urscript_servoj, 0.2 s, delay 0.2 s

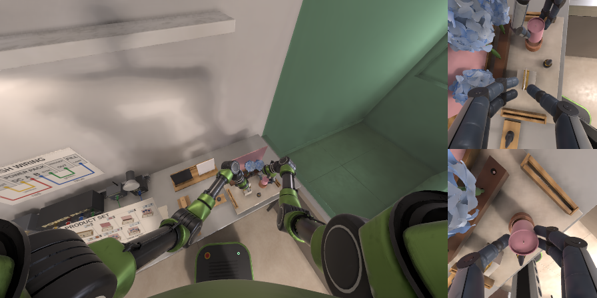R joints 21 16 60 41 -79 84, 537 -317 882, -3 1 -100, -39 -92 0, 35, tips 0 -26 145, 12 26 146, -12 26 146. L joints -35 19 65 40 -86 45, 486 -168 949, 27 -34 -90, -90 -41 -12, 13, tips 0 16 146, 12 -15 146, -12 -14 146. Torso joints 833. Base. Camera 109 -7 1830, 60 -4 -80, -6 -100 0
servoj([0.3597, 0.2810, 1.0487, 0.7142, -1.3844, 1.4679]) # right
rq_move(184) # right
set_thumb([0.000, -0.026, 0.145]) # right
set_index([0.012, 0.026, 0.146]) # right
set_middle([-0.012, 0.026, 0.146]) # right
servoj([-0.6075, 0.3338, 1.1317, 0.7013, -1.4966, 0.7864]) # left
rq_move(229) # left
set_thumb([0.000, 0.016, 0.146]) # left
set_index([0.012, -0.015, 0.146]) # left
set_middle([-0.012, -0.014, 0.146]) # left
set_torso([0.833])
set_base([0.000, 0.000, 0.0000])

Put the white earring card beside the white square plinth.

servoj([0.3481, 0.2625, 1.0551, 0.7080, -1.3491, 1.4563]) # right
rq_move(213) # right
set_thumb([0.000, -0.009, 0.140]) # right
set_index([0.012, 0.010, 0.141]) # right
set_middle([-0.012, 0.010, 0.142]) # right
set_index([0.012, -0.014, 0.146]) # left
set_base([0.000, 0.000, -0.0002])
